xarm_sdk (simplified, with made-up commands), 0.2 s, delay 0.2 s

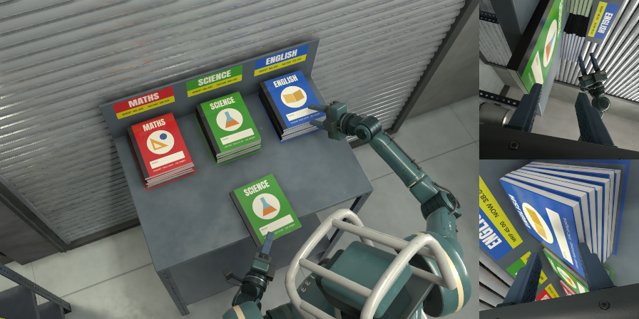R 645 -257 994, 75 40 -53, -58 3 -81, 46. L 328 30 936, 75 -64 -15, 11 -11 99, 43. Base. Camera -15 287 2302, 41 -18 -90, -37 -93 2
right.set_servo_cartesian([645.0, -257.3, 993.6, -123.1, 14.5, -71.4])
right.set_gripper_position(355)
left.set_servo_cartesian([328.1, 29.8, 936.1, 98.7, -0.5, 49.3])
left.set_gripper_position(330)
base.move(0.0, 0.0, 0.0)

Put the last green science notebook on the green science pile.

right.set_servo_cartesian([645.3, -257.5, 992.7, -123.1, 14.5, -71.5])
left.set_servo_cartesian([317.0, 33.8, 904.5, 92.2, -0.5, 51.4])
left.set_gripper_position(215)
base.move(0.1, 0.0, 0.0)
